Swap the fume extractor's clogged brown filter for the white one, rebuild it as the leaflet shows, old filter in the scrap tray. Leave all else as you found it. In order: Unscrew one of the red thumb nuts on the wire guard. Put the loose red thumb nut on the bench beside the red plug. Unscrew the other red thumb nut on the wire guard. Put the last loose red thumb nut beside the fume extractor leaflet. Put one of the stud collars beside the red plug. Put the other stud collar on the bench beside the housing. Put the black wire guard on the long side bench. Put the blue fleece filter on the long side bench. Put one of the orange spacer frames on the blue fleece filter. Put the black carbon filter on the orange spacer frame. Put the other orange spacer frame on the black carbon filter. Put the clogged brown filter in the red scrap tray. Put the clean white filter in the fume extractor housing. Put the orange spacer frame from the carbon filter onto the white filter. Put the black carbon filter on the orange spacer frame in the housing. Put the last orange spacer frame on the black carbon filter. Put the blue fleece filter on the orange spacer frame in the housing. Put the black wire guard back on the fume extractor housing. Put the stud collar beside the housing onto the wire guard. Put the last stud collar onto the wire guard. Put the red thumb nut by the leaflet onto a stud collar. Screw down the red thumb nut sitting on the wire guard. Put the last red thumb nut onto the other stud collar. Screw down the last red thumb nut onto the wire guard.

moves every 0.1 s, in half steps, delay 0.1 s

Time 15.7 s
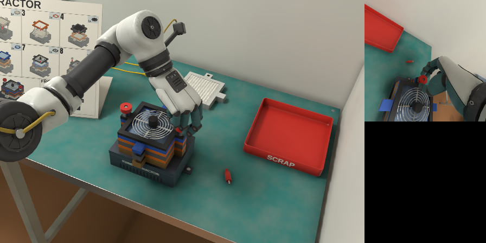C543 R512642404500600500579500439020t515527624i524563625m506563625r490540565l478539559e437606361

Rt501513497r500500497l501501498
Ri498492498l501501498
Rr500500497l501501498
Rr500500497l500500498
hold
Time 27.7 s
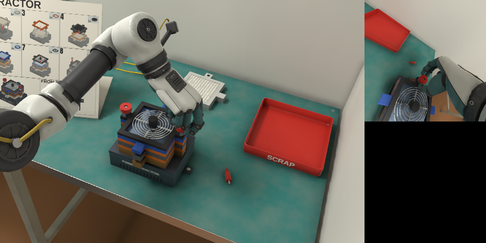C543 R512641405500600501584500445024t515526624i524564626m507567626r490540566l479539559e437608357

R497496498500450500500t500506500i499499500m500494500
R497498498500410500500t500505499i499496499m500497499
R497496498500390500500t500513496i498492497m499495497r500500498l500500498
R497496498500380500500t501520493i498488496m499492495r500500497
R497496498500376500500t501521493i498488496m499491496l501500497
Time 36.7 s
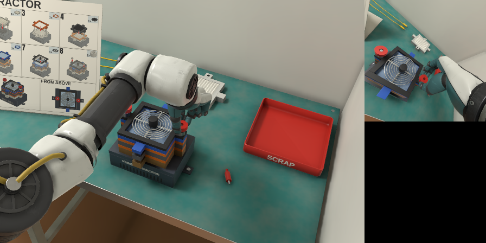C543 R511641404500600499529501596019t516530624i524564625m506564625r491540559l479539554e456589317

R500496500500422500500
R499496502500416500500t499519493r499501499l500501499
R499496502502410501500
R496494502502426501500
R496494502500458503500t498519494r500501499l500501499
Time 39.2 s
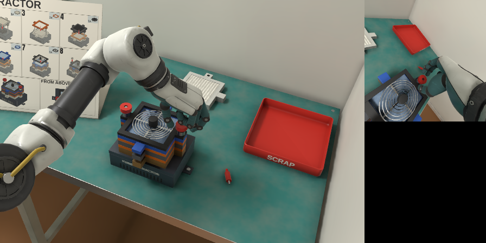C543 R512641404500600501599500489031t515524624i524570625m506569625r490540566l479539559e440609339

R494498501497586500500t500505500i500496500m500495500
R496498499497546500500t500505500i500496500m500495500
R497496498499492502500t500505500i500496500m501500500
R497496498499446502500t500500499i500496500m500501499
R497498498499410502500t501505498i499498499m500496498
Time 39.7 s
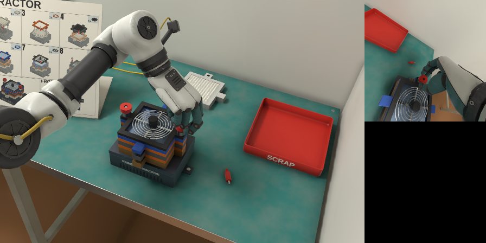C543 R511641405500600501587500451022t515528625i524565625m506566626r490540566l479539559e437607358

R497498498500390500500t500513496i499496498m499492497r500500498l500500498
R497496498500378500500t500521494i499493498m500489497r500500497
R497496498500376500500i499492498l500500497
R497496498500378500500t499520494m500491497r500500497
R498496499500386500500r500500497l501500498
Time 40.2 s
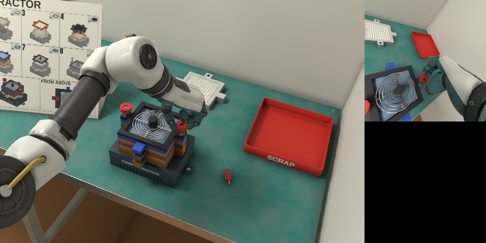C543 R511641404500600500591500542019t517530624i524564625m507564625r490540563l479539557e443606330

R497496500502398501500t498519494m499490496r500500497l501501498
R497496500502414501500r500500497l501501498
R498496499502420501500
R500496500500420500500r500501497l500500498
R500496500500420500500
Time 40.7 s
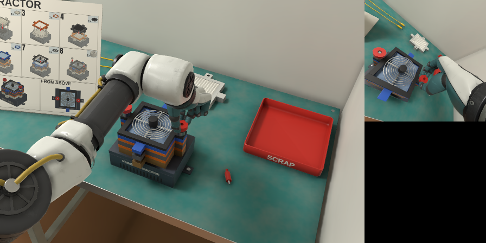C543 R511641404500600500533500594018t516531624i524564625m506565625r490540560l479540554e456590317

R500496500500420500500l500500498
R500496500502416501500
R500496500500414503500r499501499l500501499
R499496502502424501500t499512496i499495498m500493497
R496496502500462500500t499503499i500498499m500498499r500500501l500500501
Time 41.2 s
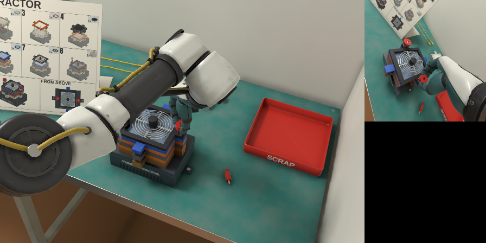C543 R511641404500600500465500594018t516531624i524564625m506565625r490541557l479541552e459588331

R496496502500508500500t500498500i500501500m500502500r501499501l500499501
R498496499500552500500t499497500i500504500m500504500
R498496499500576500500t499494500i500507500m500507500r500500501
R496496499500584500500t499493500i500508500m500506500r500500502l501499503
R494496501502582501500t499496500i500507500m500503500r499501504l500499504
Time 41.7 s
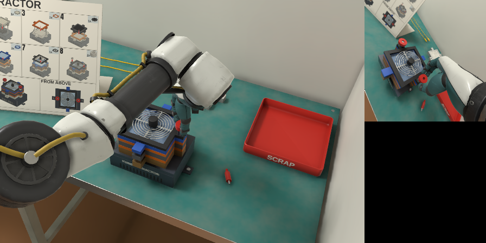C543 R512641404500600499491501600029t515525624i524569625m506570625r491540558l478540553e459587327

R494496501502578501500i500502500r499500504l500499503
R496496502502580501500r499500504l500500502
R496496502501582498500i500498500r500500502l500500502
R496498502501584498500r500500502
R497498500500590500500r500500502l500500502
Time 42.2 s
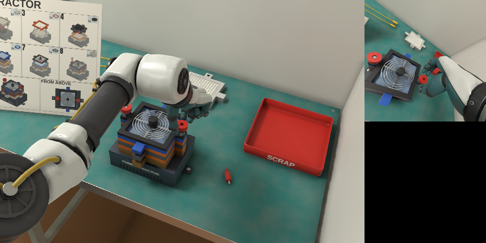C543 R511641404500600500556500583034t515522624i524572625m506571625r490541564l478539557e455591316

R499498502499604502500
R499498502499616502500r500500502
R498500503498624499500l501500501
R497498500497622500500t500505500i500497500m500496500
R496498502497624500500
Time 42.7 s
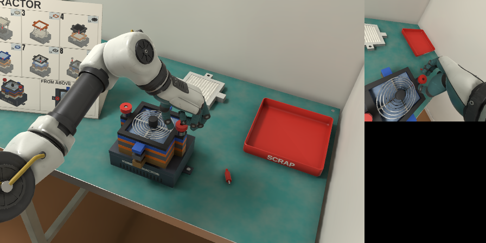C543 R511641404500600501600500505034t515522624i524572625m506571625r490541566l479539559e442607334

R496498502497608500500t500505500i500496500m500496500
R493498503497578500500t500501500i500497500m500496500
R496498499497536500500t500499500i500497500m500496500
R497498498499484502500i500497500m501500500
R497498498499438502500i500497501m500501500
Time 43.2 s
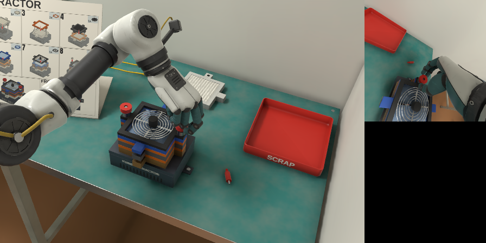C543 R511641405501600500583499444025t515526624i524566625m506566625r490541566l479539560e436607359

R497496498500404500500i500497501
R497496498500386500500i500496500
R496496499500380500500i500493500
R496496499500376500500t501507499i499495499m500497499r500500499l500500499
R494496501502380501500t501515497i498491497m500493498r500500497l500500498
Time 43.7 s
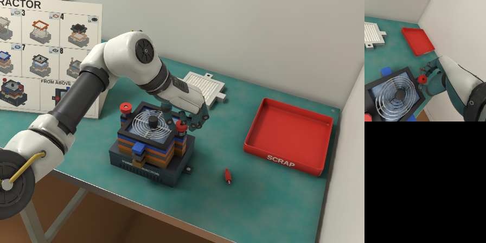C543 R512641404501600500597500526025t515525624i525564627m506567625r490541566l479539560e441608335

R494494501502388501500t502521494i498489495m500490496l501500497
R496492502502400501500t501518494i498488495r500500497
R496492502502412501500t501518494i498486496m500491497r500500497l501501497
R497492500502420501500r500500497
R497490500502422501500r500500497l500500498
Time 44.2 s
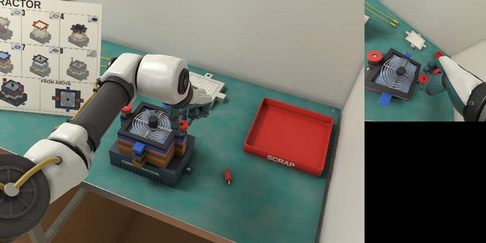C543 R511641404500600499542500591019t514530624i524563626m506564625r490540562l479539556e454591317

R497490500500422500500r500500497l500500498
R497488500500420500500
R497488500500416500500r500501497l500501498
R497488500500412500500
R496486499502426501500
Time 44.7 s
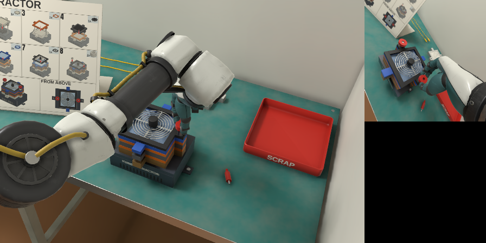C543 R512641404500600499475501597019t514529624i524563626m506564625r490541558l479540553e459587327

R494486501502456501500t502519494r500501498l500501499
hold
Ri498489496l500501499
Rr499501499
R496488499500502497500t502516495i499491497m499494497
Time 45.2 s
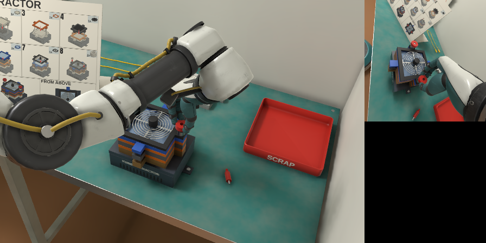C543 R511640405499600500450499587019t515528624i524562626m506563625r490542556l478541551e460587341

R496492499501510498500t501506499i500497499m500498499r500501500
R496496499501524498500t500499500i500501500m500501500r501499500
R497498498498550499500t500498500i499504500m500503500
R498498496498570499500t500496500i499505500m500505500
R496500495500584500500t501494499i500511499m500508500r500498503l501498502
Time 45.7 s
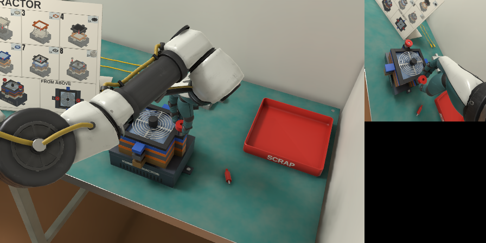C543 R511640405500600499472501596024t514525625i524564626m506565625r491542556l478542551e460587334

R497500498502582501500t501496500i500508500m500505501r499499506l500498505
R496500499502580501500i500504500l500499504
R496498502502578501500t500501500r500500503l500499503
R496496502501578498500t500501500r500500502l500500502
R496496502500582500500r500500502
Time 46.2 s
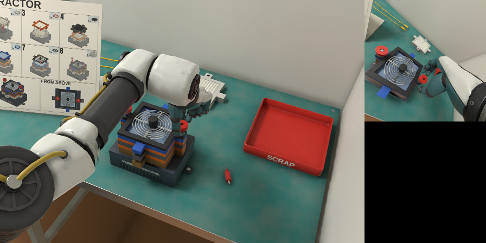C543 R511641404500600500539500592035t515522624i524572626m506571626r490540562l478539556e457588317

R497498500500586500500t500505500i500494499m500494499r500500504l501500504
R497498500500600500500
R497500500500606500500i500494500m500494500
R496498502498588499500t500504500i500496500m500495500
R497498500497552500500t500504500i500496500m500501500
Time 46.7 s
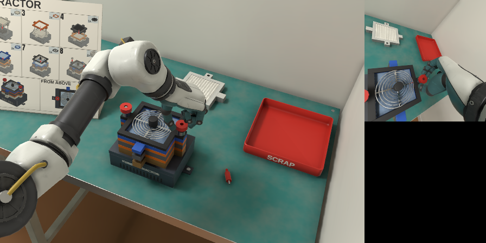C543 R511640404500600502593499536024t515526624i524566625m506566626r490540566l479539560e446603325

R498500499497500500500i500495500m500500499
R498500496497454500500t500500499i499500500m500497499
R498498496498416499500t501507498i499497499m500493498r500500499l500500499
R498498496500396500500t501515495i499494497m500491497r500500497l500500497
R497496498502400501500t501520494i499490497m500490497
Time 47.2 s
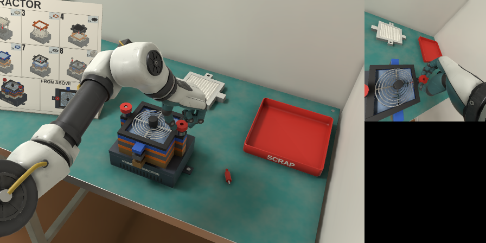C543 R511641405501600500581499558020t516529624i523564625m506565625r490540566l479539559e447602324

R497494500502412501500r500500497
R497494500499420502500t499517495r500500497l501501497
R497494500499420502500m499490496
R497492500500422500500r500500497
R497492500500422500500r500500497l500500498
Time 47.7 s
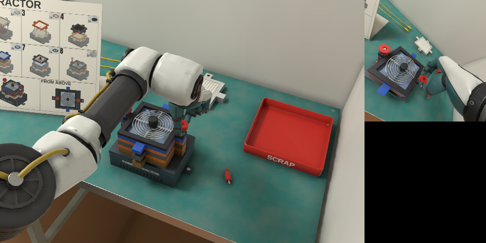C543 R511640404500600499521501598018t516530624i524563625m506565626r490540561l479540555e457588318

R498492499500418500500
R500492500500412500500r500501497l500500498
R497492500502416501500
R494494501502448501500
R494494501500480500500r499501499l500501499
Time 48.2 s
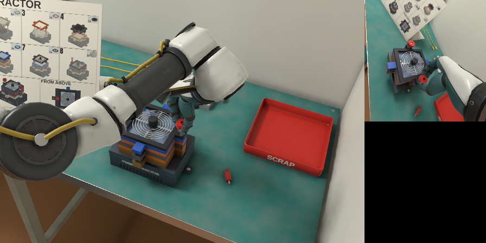C543 R511639404500600501454499589018t516530624i524563625m506564625r491541557l479540552e460587336

hold
hold
R496478499t500516495i499493498m500492497r500501499l500501499
R498464499t499512497i499495499m500494498
R502456497500510500500t500513496i499495498m500493497r500502499
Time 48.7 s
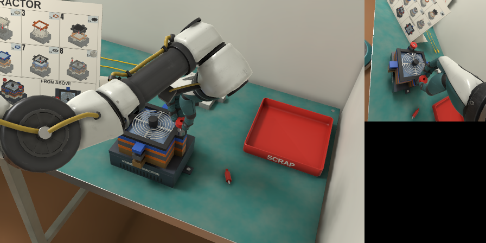C543 R511637405500600500451500587018t515530624i524563625m506564625r490542556l478542551e460586340

R506462495500520500500t500512497
R513468489500532500500
R515476489500538500500
R517480487500540500500
R515484489500540500500
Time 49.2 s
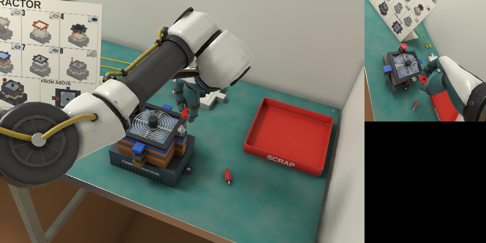C543 R514630403500600500471500596019t515529624i523562625m506564625r490543556l478542551e462583331

R518492488500542500500
R517504490500542500500
R517520490500542500500
R517536490501540498500
R517558490501540498500
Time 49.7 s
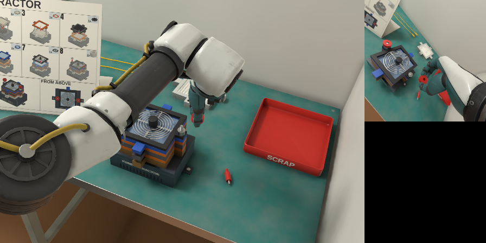C543 R519632400500600500507500600019t515529624i523562625m506564625r490543556l478542551e463580321

R517574490500542500500t501515496
R517586490500542500500t501517495i499494499m500492497
R517590490500542500500t501519494i499493498m500491496
R517594490500540497500t501518494i499492498m500490496
R516592492500538497500
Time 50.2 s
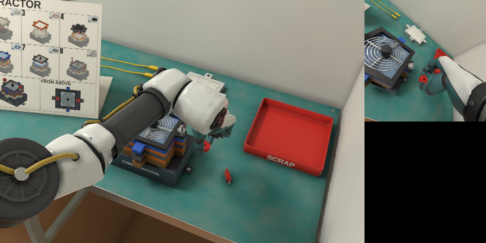C543 R525652398499600500541500591019t515530624i524563625m506565625r490543556l478542551e456590323

R512590494500528497500
R505582496500516500500
R500564500498506499500
R497540500t501513496i499494498m499492497
R497518500t500505499i500498499m500497499
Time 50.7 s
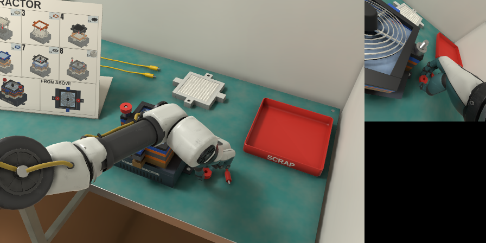C543 R527672397499600500556500583018t515530624i524563625m506565625r490543556l478542551e450600334

Rt500499500i500501500m500501500
R496498499t500497500i500504500m500504500
Rt500496500i500505500m500505500
Rt500491500i500510500m500509500r500498504l500498504
Rt500493500i500508500m500506500l500499503
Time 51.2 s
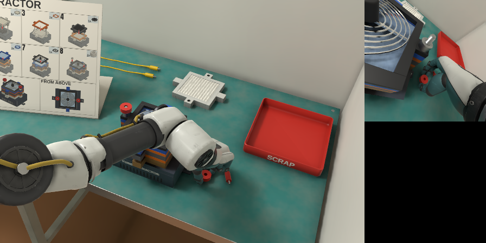C543 R527674397500600500556500583027t515526624i524567625m506569625r490543556l478542551e449601336

Rr500498507l501498506
R497492500r500499504l500500503
R497478500l500500503
R498456499t501502500r500499504l500499503
R497424498500502500500t501507499i499498500m500497499r500500503l501499502
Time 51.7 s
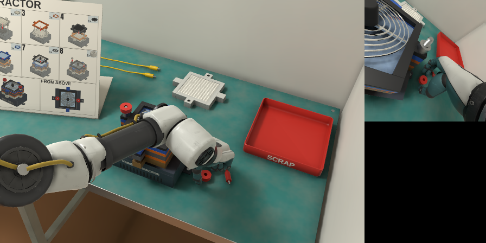C543 R527672397500600500556500583039t515520624i524574625m506574625r490541562l478540557e449601336

R493400500500504500500t500501500i500500501m500499500r500500503l501499502
R477390508500512500500t500507499i500496500m500496499r500501500l501500500
R461394516500522500500t500497501i500499500m500500501r500500501l500500501
R447402523502532501500
R441408527502538501500i500501500
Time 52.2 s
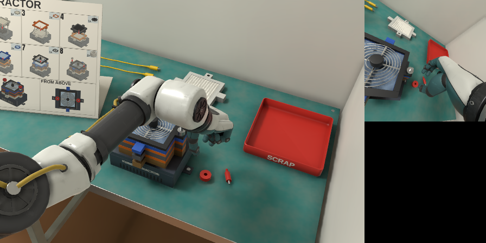C543 R522648398501600500565500576032t515524624i524571625m506571625r490541566l479539559e453595321

R437414529500540503500i500501500m500501500
R437418529499542502500
R437432529499542502500
R437444529500540500500
R437462529500540500500
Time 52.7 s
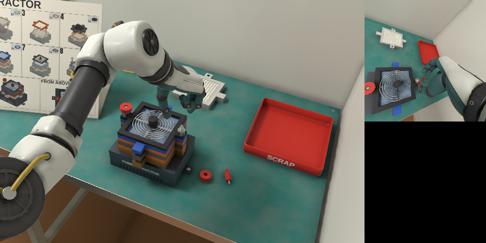C543 R507629405500600500587499550036t515521625i524572625m506573625r490540566l478539560e451596320

R437476529499540502500
R436494531499540502500
R436504531499540502500
R436518531499540502500
R436524531499540502500
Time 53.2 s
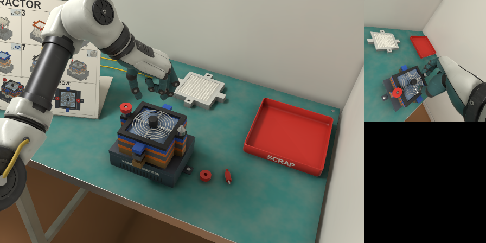C543 R493626412501600501599499517036t515521625i524572625m506573625r490540566l478539560e435612341

R437528529499538502500
R441528527499536502500
R456536520498526499500
R472546512498516499500
R488546503
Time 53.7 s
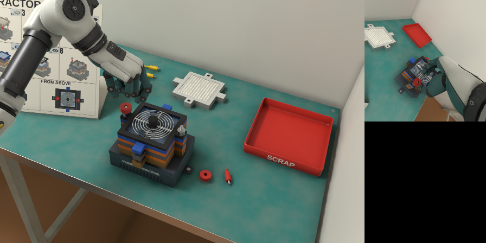C543 R480634418501600500599499488036t515521625i524572625m506573625r490540566l478539560e416618358

R496536499t500506500i500496500m500495500
R498520499
R497508500i500496500m500495500
R497502500t500505500i500496500m500495500
R497500500t500504500i500496500m500495500
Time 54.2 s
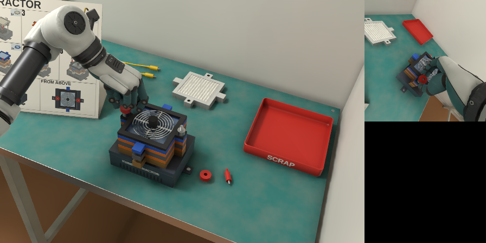C543 R479641418500600500599500487026t515527625i524568625m506568625r490540566l478539560e413619358

Rt500504500i500496500m500495500
Rt500499500i500495500m500500499
Rt500506498i500498499m500497498r500500499l500500499
Rt501514496i499495498m500494497r500500497l501500497
Rt501519494i499494498m500491497
Rt501515496i499495499m500493498r500500497
R498496499500496500500t501514496r500500497l501500497
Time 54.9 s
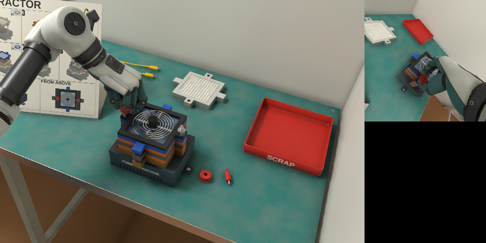C543 R479642418500600500599500487020t515530624i524565625m506564625r490540564l479539558e412619357

R498498499500474500500i499494498
R498498499500446500500r500500497
R498498499500412500500r500500497l500500498
R498498499500392500500l500500498
R498498499502384501500r500501497l500500498
